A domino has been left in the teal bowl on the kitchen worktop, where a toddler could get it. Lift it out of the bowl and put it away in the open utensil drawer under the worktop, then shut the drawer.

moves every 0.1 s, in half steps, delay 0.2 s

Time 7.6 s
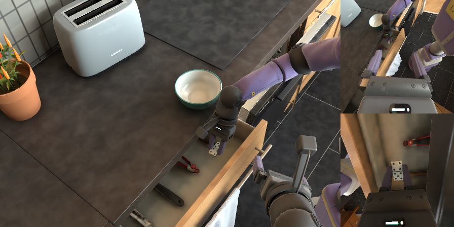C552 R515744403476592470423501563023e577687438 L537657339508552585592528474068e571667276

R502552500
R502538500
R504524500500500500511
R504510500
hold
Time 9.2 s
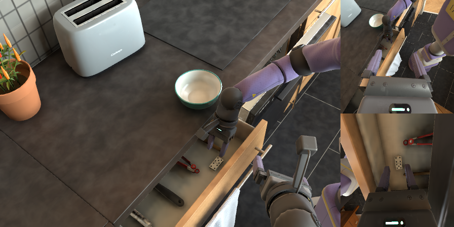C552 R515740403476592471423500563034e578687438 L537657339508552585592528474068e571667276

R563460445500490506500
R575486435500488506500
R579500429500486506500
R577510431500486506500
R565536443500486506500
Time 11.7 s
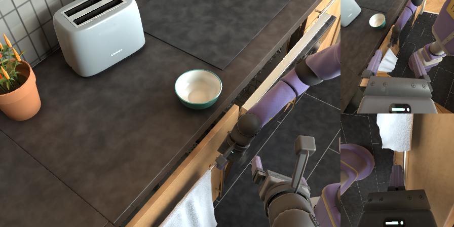C552 R517757398457589484420470551000e582692433 L537657339507552585592528475068e571667276

R468496530506506506500
R476496522
R484496516
R490496512
R494496508
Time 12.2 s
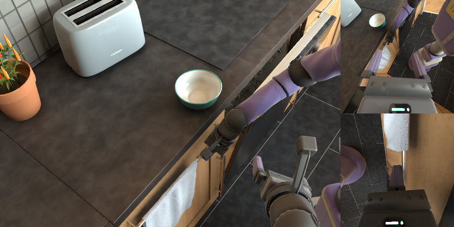C552 R507757406452587490424464553000e577691432 L537657339507552585592528475068e571667276

hold
hold
hold
R510494494
R526492482
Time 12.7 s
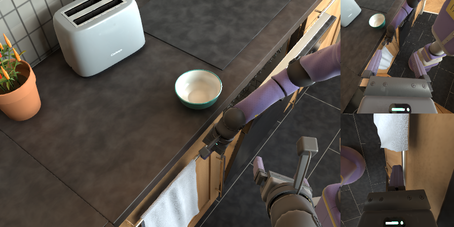C552 R506757407452587490423464553000e576691431 L537657339508552585592528475068e571667276

R548492465
R558488455502500500540
R550482457500500500540e496482522
R528486476500500500540e470468530
R512496496500500498540e478480514
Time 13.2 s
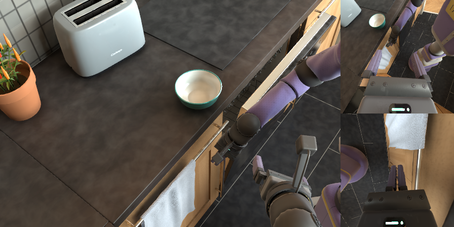C552 R516754399452587491424463553011e582692432 L537657339508552585592528474068e571667276

R504500500498500498536
hold
hold
hold
hold
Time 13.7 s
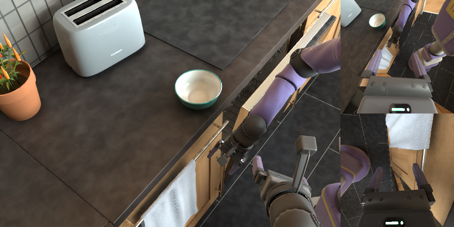C552 R518753397452587490424464554068e579688437 L537657339508552585592528474068e571667276

hold
hold
hold
hold
hold
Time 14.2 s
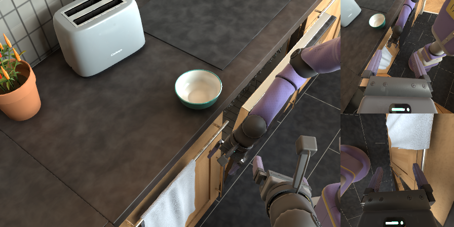C552 R518753397452587490424464553068e579688437 L537657339508552585592528474068e571667276

R510486492496496498500
R516472482490492496500
R522462476486490494500
R522458472484490492500
R520464476486490494500
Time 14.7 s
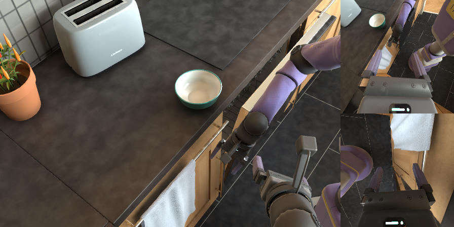C552 R521749395455588484421468552068e579686438 L537657339508552585592528474068e571667276

R514476484490492496500
R508488492
hold
hold
hold
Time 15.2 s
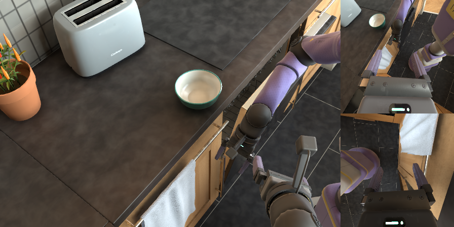C552 R524742390460588474416476549068e579682442 L537657339508552585592528474068e571667276

hold
hold
hold
hold
hold
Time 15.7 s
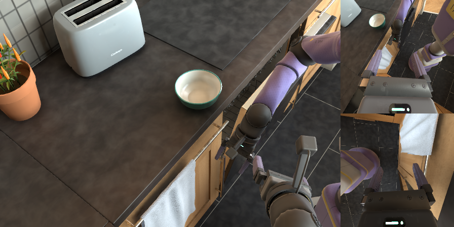C552 R524742390460588474416476549068e579682442 L537657339508552585592528474068e571667276

hold
hold
hold
hold
hold
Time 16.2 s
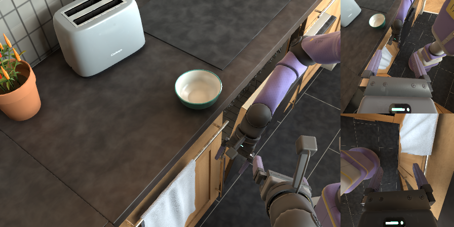C552 R524742390460588474416476549068e579682442 L537657339508552585592528474068e571667276

done
